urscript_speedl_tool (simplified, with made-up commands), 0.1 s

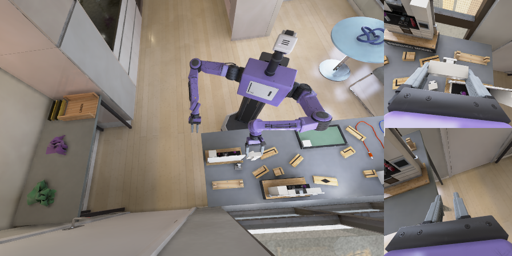R -91 1209 479, -7 75 -66, -99 0 10, 28. L 313 1079 250, 5 77 -64, -100 0 -7, 84. Base. Camera 1347, -9 92 38, 100 9 0

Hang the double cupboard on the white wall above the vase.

right: speedl(in_tool([0.000, 0.000, 0.000, 0.00, 0.00, 0.00]), a=5)
right: rq_move(179)
left: speedl(in_tool([-0.059, 0.177, -0.053, 0.00, 0.00, 0.00]), a=5)
left: rq_move(54)
set_base([0.000, 0.000, 0.00])
